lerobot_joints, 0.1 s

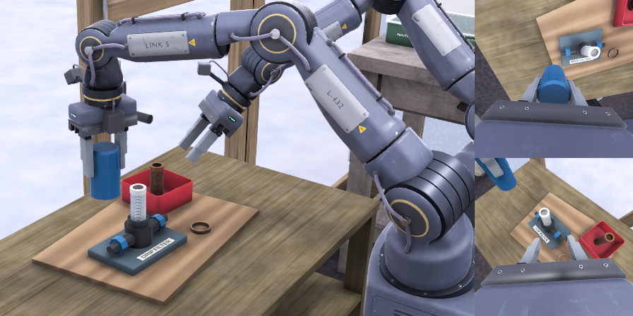R joints -8 50 26 89 129 -23 12, 581 89 214, 43 48 -77, 74 -67 0, 54. L joints -12 51 -39 51 10 80 145, 616 308 250, 0 0 -100, -34 -94 0, 53. Torso joints 538. Base. Camera -222 1300 837, 45 -79 -40, -86 -51 4
{"right_j1.pos": -8.4, "right_j2.pos": 49.6, "right_j3.pos": 25.6, "right_j4.pos": 88.5, "right_j5.pos": 128.5, "right_j6.pos": -23.3, "right_j7.pos": 12.1, "right_grip.pos": 49, "left_j1.pos": -11.6, "left_j2.pos": 50.6, "left_j3.pos": -38.8, "left_j4.pos": 51.2, "left_j5.pos": 9.8, "left_j6.pos": 79.9, "left_j7.pos": 145.0, "left_grip.pos": 48, "t1.pos": 537.9, "forward.pos": 0.0, "left.pos": 0.0, "turn_left.pos": 0.0}

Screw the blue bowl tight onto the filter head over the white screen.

{"right_j1.pos": -1.8, "right_j2.pos": 43.0, "right_j3.pos": 29.1, "right_j4.pos": 96.0, "right_j5.pos": 129.6, "right_j6.pos": -21.1, "right_j7.pos": 9.7, "right_grip.pos": 49, "left_j1.pos": -16.1, "left_j2.pos": 52.4, "left_j3.pos": -38.6, "left_j4.pos": 51.3, "left_j5.pos": 10.1, "left_j6.pos": 79.9, "left_j7.pos": 150.0, "left_grip.pos": 43, "t1.pos": 537.9, "forward.pos": -0.1, "left.pos": 0.0, "turn_left.pos": 0.0}
